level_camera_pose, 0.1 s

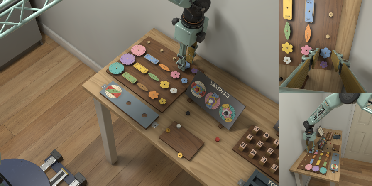R 196 1139 988, 0 100 0, 68 0 74, 48. Base. Camera 1185, -1 81 58, 100 1 0
R549785497500600500568500574048 B500500500

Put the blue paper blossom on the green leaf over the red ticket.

R549786497500600500568500574048
